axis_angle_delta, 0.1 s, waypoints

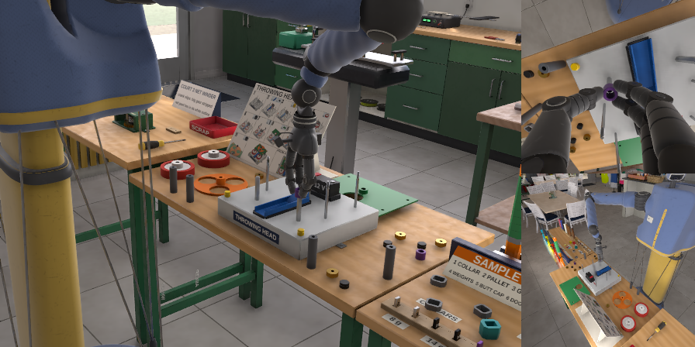R 469 -362 919, 0 0 -100, 28 96 0, 13, tips 0 -18 176, 15 17 178, -15 18 177. Base. Camera -515 -1518 1548, 55 75 -36, 81 -58 3

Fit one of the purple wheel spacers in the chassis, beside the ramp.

position: 0.0 0.0 -0.3; rotation: -0.30 -0.95 0.12 0.1; gripper: 0.1; thumb: 0.0 0.8 -0.3; index: 0.0 -0.7 -0.2; middle: 0.0 -0.6 -0.1
base: -0.1 0.0 0.0
